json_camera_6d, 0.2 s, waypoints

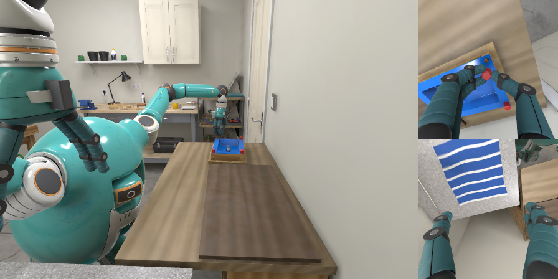R -198 60 291, 1 95 30, 25 -29 92, 126, tips 0 -75 146, 12 74 147, -12 74 147. L 64 -39 1306, -2 96 26, 54 -21 81, 6, tips 0 12 145, 12 -12 146, -12 -10 146. Base. Camera 454, 0 -95 -30
{"right": {"position": [-0.198, 0.060, 0.291], "rotation": [-0.968, -0.070, 0.239, 0.250, -0.293, 0.923], "gripper": 0.126, "thumb": [0.000, -0.075, 0.146], "index": [0.012, 0.074, 0.147], "middle": [-0.012, 0.074, 0.147]}, "left": {"position": [0.064, -0.039, 1.306], "rotation": [-0.838, -0.160, 0.521, 0.545, -0.210, 0.812], "gripper": 0.006, "thumb": [0.000, 0.012, 0.145], "index": [0.012, -0.012, 0.146], "middle": [-0.012, -0.010, 0.146]}, "base": [0.000, 0.000, 0.000]}

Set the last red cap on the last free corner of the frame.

{"right": {"position": [-0.198, 0.059, 0.291], "rotation": [-0.968, -0.070, 0.239, 0.250, -0.293, 0.923], "gripper": 0.126, "thumb": [0.000, -0.075, 0.146], "index": [0.012, 0.074, 0.147], "middle": [-0.012, 0.074, 0.147]}, "left": {"position": [0.059, -0.037, 1.309], "rotation": [-0.839, -0.160, 0.520, 0.544, -0.212, 0.812], "gripper": 0.000, "thumb": [0.000, 0.000, 0.139], "index": [0.012, -0.001, 0.141], "middle": [-0.012, -0.002, 0.142]}, "base": [0.000, 0.000, 0.001]}
